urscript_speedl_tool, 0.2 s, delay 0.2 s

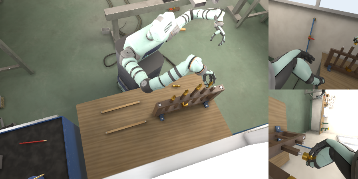R 455 873 436, 31 71 -63, 88 4 48, 15, tips 11 24 105, 19 52 104, 4 52 103. L 622 970 841, -53 50 -68, -79 0 62, 56, tips 13 -5 104, 18 -74 106, 4 -74 105. Base. Camera 1224, 1 91 42, 100 -1 0

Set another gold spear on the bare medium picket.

speedl(in_tool([0.017, 0.005, 0.013, -0.05, -0.06, 0.06]), a=5) # right
rq_move(253) # right
set_thumb([0.000, 0.000, 0.000]) # right
set_index([0.000, 0.000, 0.000]) # right
set_middle([0.000, 0.000, 0.000]) # right
speedl(in_tool([0.000, 0.000, 0.000, 0.00, 0.00, 0.00]), a=5) # left
rq_move(77) # left
set_thumb([0.000, 0.000, 0.000]) # left
set_index([0.000, 0.000, 0.000]) # left
set_middle([0.000, 0.000, 0.000]) # left
set_base([0.000, 0.000, 0.00])
